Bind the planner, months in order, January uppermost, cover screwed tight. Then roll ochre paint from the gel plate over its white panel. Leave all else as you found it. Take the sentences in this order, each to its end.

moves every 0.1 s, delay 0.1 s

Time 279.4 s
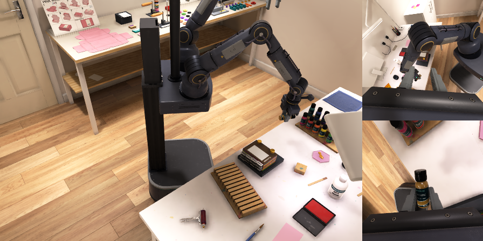C540 R643748544499599515509515402027e593634558 L610617590480570431428537559036e558609662

R508514503492512500500
R503503501497505499500
R500500500
hold
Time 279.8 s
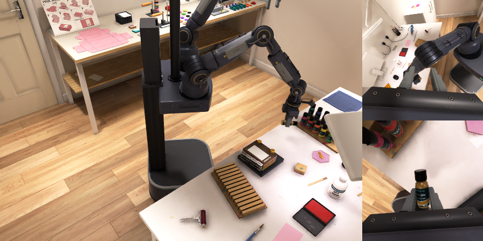C540 R647756545500600501490501401027e597642570 L610617590480570431428537559036e557609662

hold
R499501501
R499505501
R500513500499499500500
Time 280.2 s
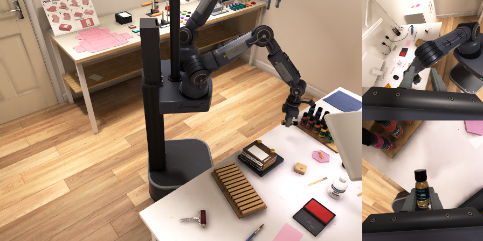C540 R647756545500600500490500401027e597642570 L610617590480570431428537559036e558609662

R500520500
R499526500
R499528500
R499525500
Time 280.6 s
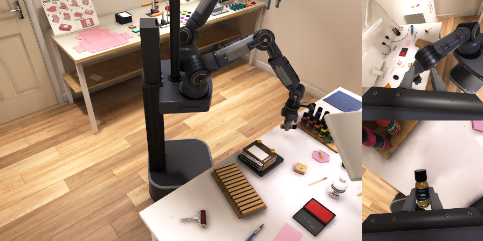C540 R647764545500600500491500400027e600648569 L610617590480570431428537559036e558609662

R499519501
R499511501
R499506500
R499503500
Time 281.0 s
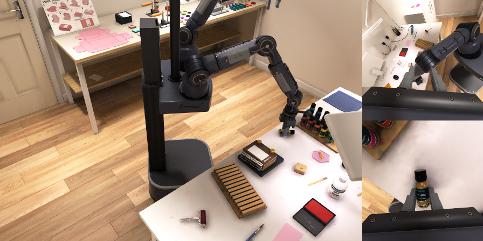C540 R647773545500600500491500400027e602654569 L610617590480570431428537559036e558609662

R499501500500500500510
R500500500500500500509
R499500500
hold
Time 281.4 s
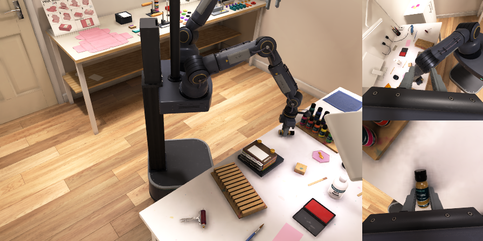C540 R647774545500600500490500400033e603655568 L610617590480570431428537559036e558609662

hold
R500496501
R499492501
R499483500
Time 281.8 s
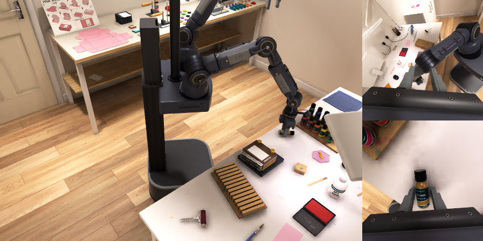C540 R647773545500600500490500400036e603654569 L610617590480570431428537559036e558609662

R499475500
R499469500
R499471501
R499479500
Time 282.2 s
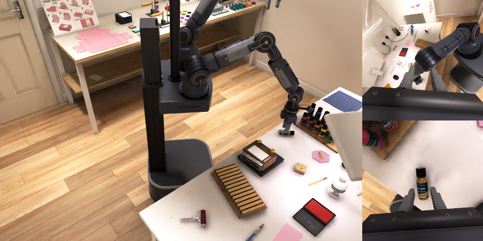C540 R647765545500600500491500400036e600648569 L610617590480570431428537559036e558609662

R499488500
R499495500
hold
hold
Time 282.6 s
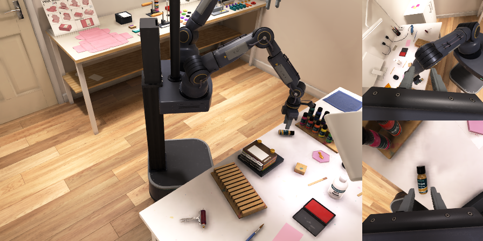C540 R647759545500600500490500400036e598644570 L610617590480570431428537559036e558609662

R497499498502498500497 L499498503500499500500
R493498494504496500500 L499495507501496500500
R484495483510491499500 L501489517503491499500
R475490473516485497500 L501483525504487498500
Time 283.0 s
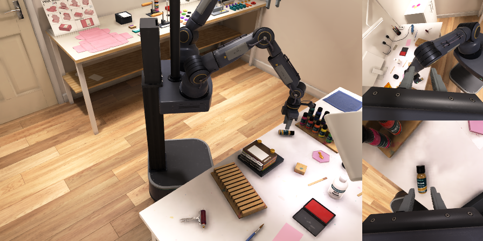C540 R646759543500600502493502400033e598643567 L610616591481570431427537558036e557609663

R467483462521481492500 L501480529504485497500
R463477457523479487500 L501481529503485497500
R462471456520480481500 L500487521502489498500
R463466457516482477500 L500493513501494499500
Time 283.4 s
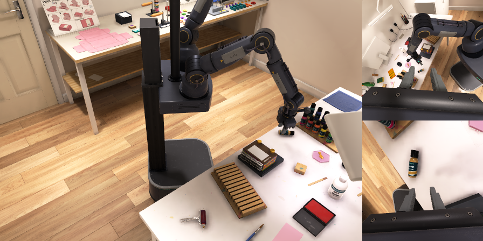C540 R634753530506596529519527406033e590634537 L611609602497574432418537544036e550605667

R464462458512484474500
R465460459508487473500 L499499502500499500500
R463457460504489471500
R462456462500491470500 L498499502
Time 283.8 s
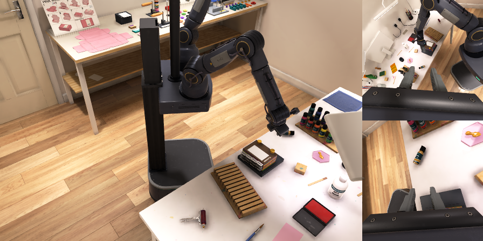C540 R620738512529582549550531419033e568626514 L611607605501574433416537540036e548604668

R461455464495493470500
R462455467492494472500
R465458472490495475500
R471466479491497480500
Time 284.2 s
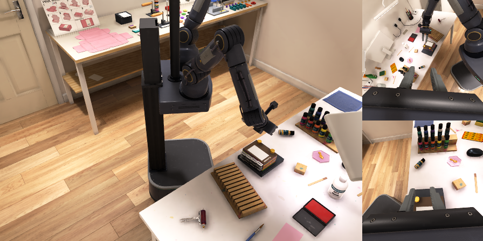C540 R605720497555568549565502424033e547618509 L611607605501574433416537540036e548604669

R479477487493498487500
R489488494496499494500
R495495498
R498498500499500499500
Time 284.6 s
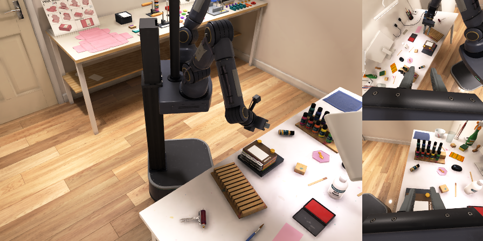C540 R596710490566560545566481427033e539614511 L611607605501574433416537540036e548604668

L498499501
hold
hold
hold
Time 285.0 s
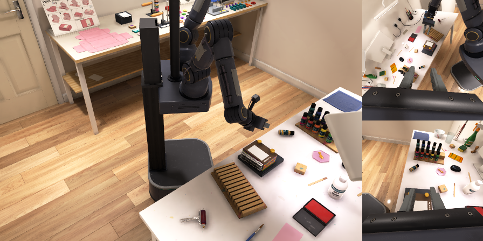C540 R596709490567560544566480427033e539614511 L611607605501574433416537540036e548604668

B499496496
B497486484
B493471466
R498500497501500500500 B488456450
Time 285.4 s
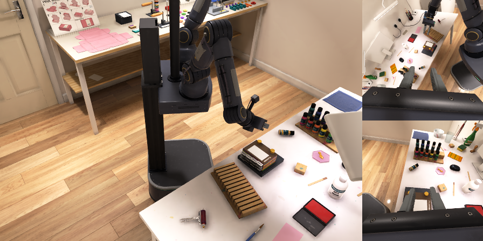C540 R594709487567560543565480426033e537614508 L611607603500574433417537541036e549604666

B485446439
B483443435
B484445435
B486451442
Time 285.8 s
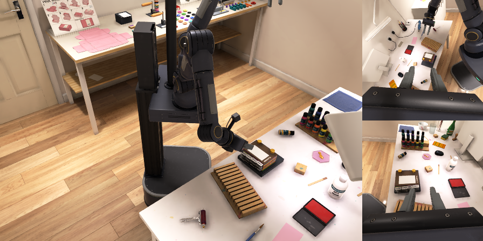C540 R569710453573560532552481417033e517614484 L604607563489574434424537554036e553604637

R500498504 B490461454
B494477473
hold
hold
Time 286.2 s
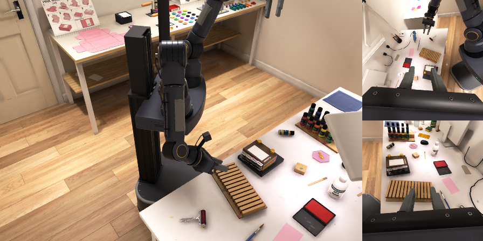C540 R544710429577560522540481411033e497614467 L594607533481575436432537563036e553604614

hold
hold
hold
hold
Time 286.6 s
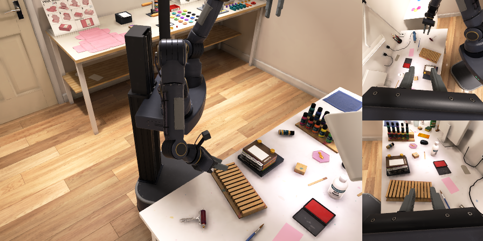C540 R544709430577560522540481411033e497614467 L594607535481574436432537563036e553604614

hold
hold
hold
hold
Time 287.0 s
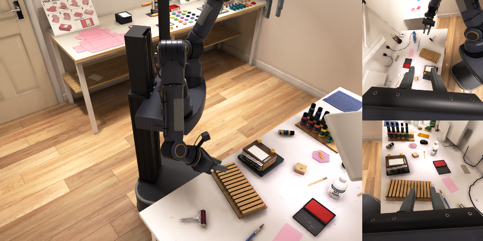C540 R544709429577560522540481411033e497614466 L594607534481574436432537563036e553604614

R499500501 L499500501
R499504501e500505500 L499504502e500505500
R499510501e500511500 L499510502e500511500
R499517501e500518500 L499517502e500518500
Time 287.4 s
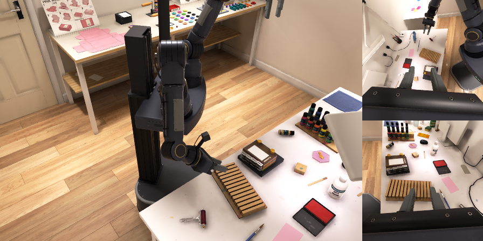C540 R544710429577560522540481411033e497614466 L594608534481574436432537563036e553605614

R500521501e500522499 L499522501e500521501
R500527501e501525497 L499528502e498522503
R499525502e501524498 L499525502e499522502
R499521502e500522500 L498521502e500522500
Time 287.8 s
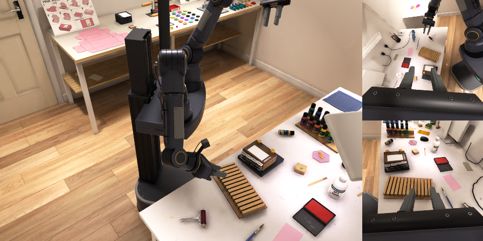C540 R544719429577560522540481411033e497623466 L594617534481574436432537563036e553613615

R499521501e500522500 L499522502e500522500
R499521501e500522500 L499522502e500523499
R499520501e500522500 L499520501e501522499
R499519501e500521500 L499520501e501522499
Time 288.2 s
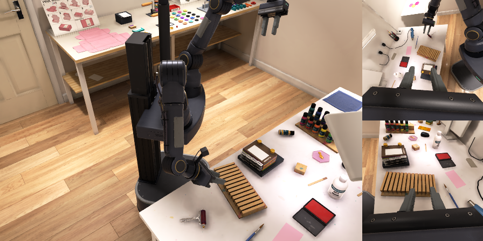C540 R544729429577560522540481411033e497632465 L594627534481574436432537563036e552622615

R499520501e500522500 L499521502e500521500
R500520501e500521500 L499520502e500522499
R500521501e500522500 L499521502e500522500
R499520501e500521500 L499521501e501522499
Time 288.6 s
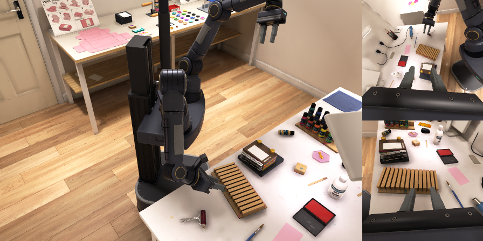C540 R544738429577560522540481411033e497641465 L594636534481574436432537563036e552631615

R499521501e500522500 L499522501e500522500
R499521501e500522500 L499521501e501523499
R500518501e500521502 L499518502e502523497
R499511501e499516504 L499512502e503521495
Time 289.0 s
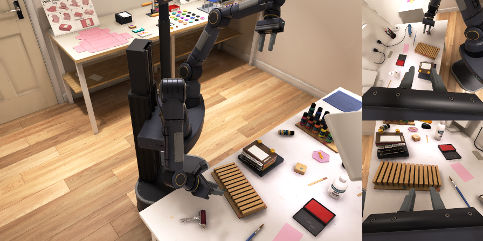C540 R544747429577560522540481411033e497650465 L594645534481574436432537563036e553640615

R499504501
hold
hold
hold
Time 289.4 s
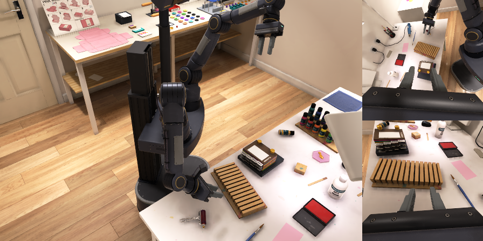C540 R544750429577560522540481411033e497654467 L594648534481574436432537563036e553645614

hold
R497500499500501500500
R493500496501503501500
R482502487503506502500
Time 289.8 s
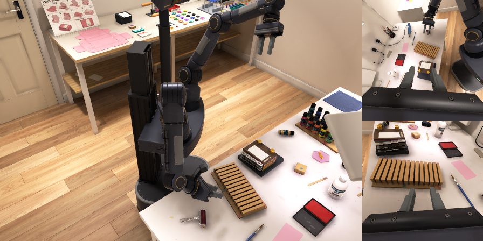C540 R544750429577560522540481410033e497654466 L594648534481574436432537563036e553645614

R471503478505510504500
R459504470507515505500
R451504468508517506500
R452504473508516506500
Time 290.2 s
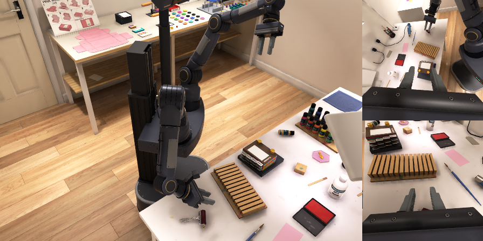C540 R533751421577562515528489405033e495656464 L594648534481574436432537563036e553645614

R459503479507513505500
R473501487504509503500
R485500494502505502500
hold
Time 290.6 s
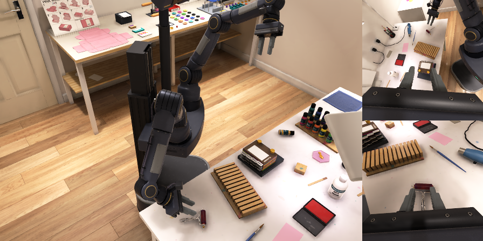C540 R517753411574566507510500401033e493660460 L594648534481574436432537563036e553645614

hold
hold
R500501501
R500503502499501500500
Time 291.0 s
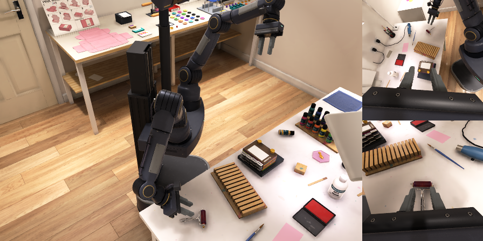C540 R516753411574567507509500400033e493660460 L594648534481574436432537563036e553645614

R500508504499503499500
R501513505500503499500
R502520504500503500500
R503524502
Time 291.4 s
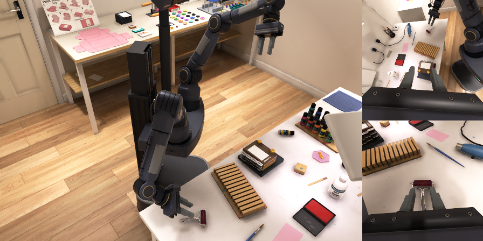C540 R516756412574567504506500400033e493660459 L594648534481574436432537563036e553645614

R503526502
R503525501
R503522501
R502518501
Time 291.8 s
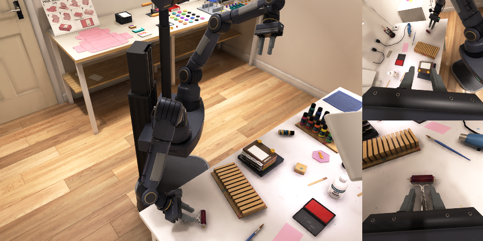C540 R517766412574567503504500400033e493665454 L594648534481574436432537563036e553645614

R501511501
R500505501
hold
R499499501500500500467
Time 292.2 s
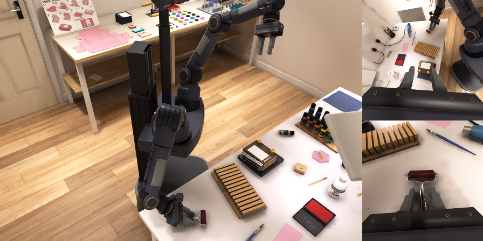C540 R518772412574567503504500400033e493669452 L594648534481574436432537563036e553645614

hold
hold
hold
hold
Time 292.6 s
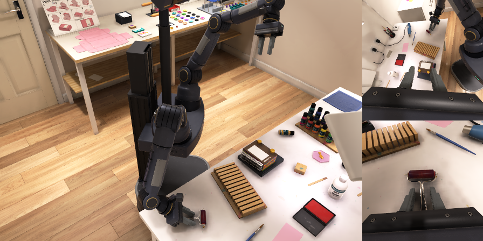C540 R518772412574567503504500400033e493669452 L594648534481574436432537563036e553645614

hold
hold
hold
hold
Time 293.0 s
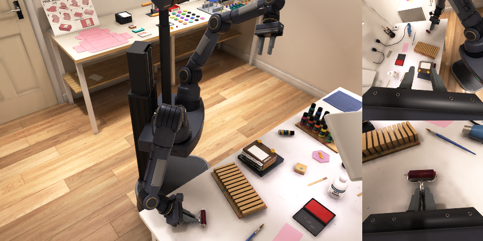C540 R518772412574567503504500400009e493669452 L594648534481574436432537563036e553645614

hold
hold
hold
R500497501
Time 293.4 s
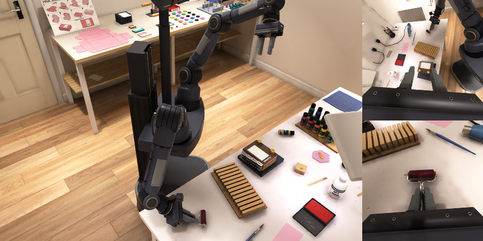C540 R518772412574567503504500400009e493669452 L594648534481574436432537563036e553645614

R500494501
R500486502
R501479502499500500500
R508474505496497500500
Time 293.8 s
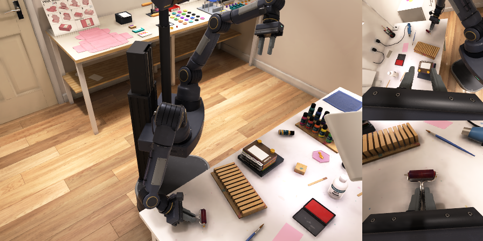C540 R518770412574567503504500400009e494667453 L594648534481574436432537563036e553645614

R518473509493494501500
R534476515488489502500
R545482521483485503500
R554486525479482503500
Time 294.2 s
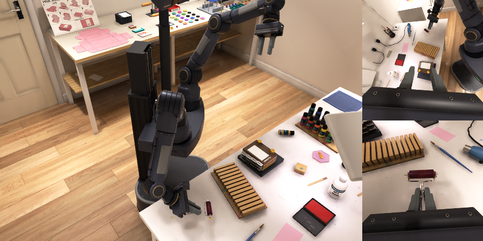C540 R526760415573569502512490401009e495658461 L594648534481574436432537563036e553645614

R555489527478482503500
R557489529478481503500
R554489529478482503500
R554488529478482504500
